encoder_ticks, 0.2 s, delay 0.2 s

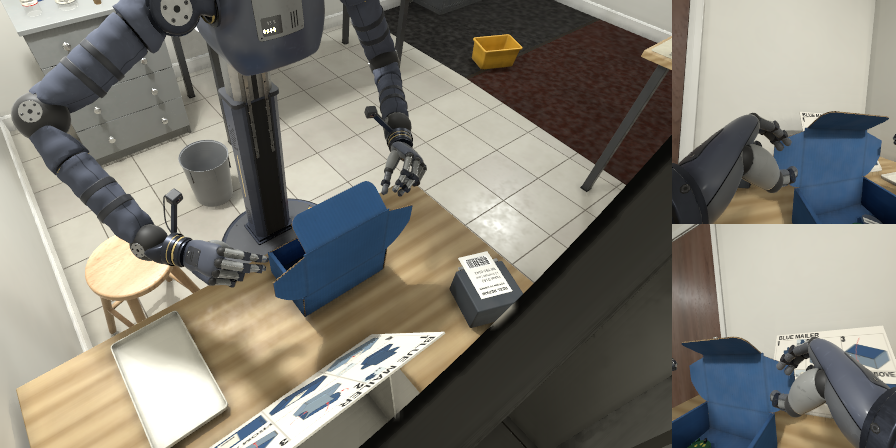R joints 10 69 -47 90 37 40 65, 509 -313 974, 43 80 -42, 78 -9 62, 32, tips 15 23 124, 24 70 126, 6 70 125, -10 41 66, -21 39 59. L joints 1 27 -32 106 43 0 21, 510 38 972, 43 -79 -43, -78 -9 -62, 32, tips 15 -23 124, 24 -70 125, 6 -70 125, -10 -40 66, -21 -39 59. Torso joints 789. Base. Camera 991 -485 1665, -52 39 -76, 59 81 1
2161,2836,1510,3070,2468,2499,2783,32,15,23,124,24,70,126,6,70,125,-10,41,66,-21,39,59,2062,2355,1684,3252,2540,2048,2289,32,15,-23,124,24,-70,125,6,-70,125,-10,-40,66,-21,-39,59,789,0,0,2048

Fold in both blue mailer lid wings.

2461,2851,1270,2958,2202,2429,3339,32,15,23,124,24,70,126,6,70,125,-10,40,65,-22,39,60,2153,2366,1750,3212,2681,1777,2439,32,15,-24,124,24,-70,125,7,-70,125,-10,-40,66,-22,-39,59,789,0,0,2048
